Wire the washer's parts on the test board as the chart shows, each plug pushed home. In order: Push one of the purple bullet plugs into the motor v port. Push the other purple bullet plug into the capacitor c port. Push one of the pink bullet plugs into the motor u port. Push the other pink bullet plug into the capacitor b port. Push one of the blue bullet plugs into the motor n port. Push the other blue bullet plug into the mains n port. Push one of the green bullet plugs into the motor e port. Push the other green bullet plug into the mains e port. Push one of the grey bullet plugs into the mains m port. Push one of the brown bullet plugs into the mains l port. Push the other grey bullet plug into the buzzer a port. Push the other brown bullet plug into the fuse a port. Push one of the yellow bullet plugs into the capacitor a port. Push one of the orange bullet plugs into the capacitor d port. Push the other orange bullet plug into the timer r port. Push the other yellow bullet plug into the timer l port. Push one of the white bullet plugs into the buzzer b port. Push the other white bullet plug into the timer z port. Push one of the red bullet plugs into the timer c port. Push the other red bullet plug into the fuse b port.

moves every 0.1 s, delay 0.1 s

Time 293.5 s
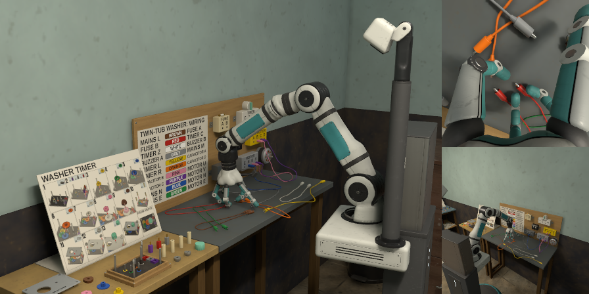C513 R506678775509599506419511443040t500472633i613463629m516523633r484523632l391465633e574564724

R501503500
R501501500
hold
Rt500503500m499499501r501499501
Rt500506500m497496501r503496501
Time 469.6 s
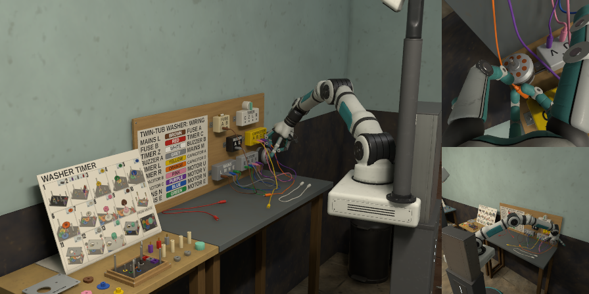C513 R554649898448583521424444532019t500483633i613463629m511514633r489514633l388464630e610566789

R501490496501500502500
R501490496501500502500
R502491496t500499501m477497486r523498487
R504492495
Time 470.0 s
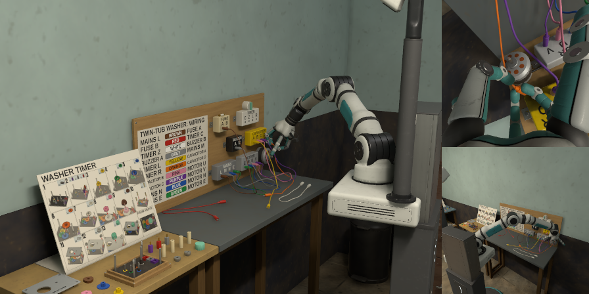C513 R555646897447582522425442532018t500484632i613463629m511514633r489513633l388464630e610564788

R506491493500500501500
R507484492497502502500t500498502
R505481489492505502500
R500485486487510498500r523499486
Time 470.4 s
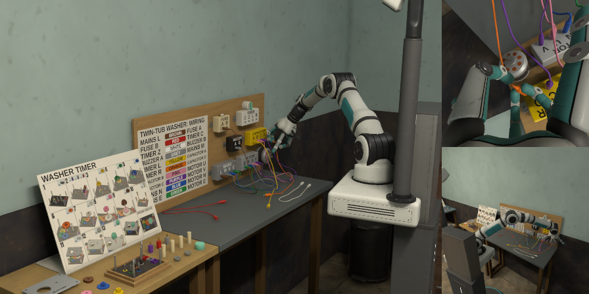C513 R557642895446581522426442534019t500482633i613463629m511514633r490514633l388464630e612560786

R497491485486512495500m477497485
R496503488490510495500t500501500
R498511494495506496500
R499508497
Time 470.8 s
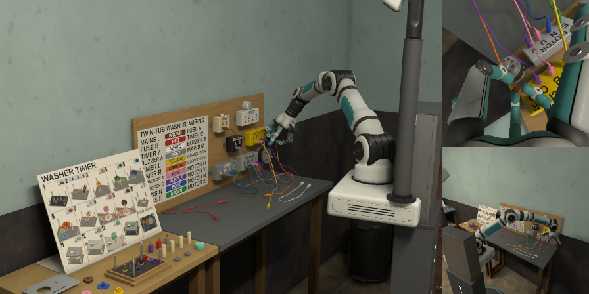C513 R556640889453587515431454555019t500482633i613463629m510514632r489514632l388464630e609559784

Rt500501499
R500498498500500500500
Rr524499487
R500499499
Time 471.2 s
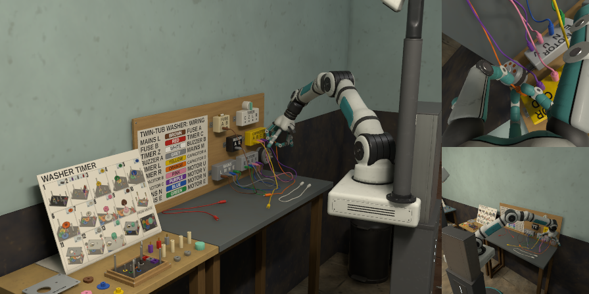C513 R556641889455588514431455556019t500483633i613463629m511514632r489514632l388464630e609559784

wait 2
Rm476497486
R499498500t500500499
R496498502500502500500
R493498504
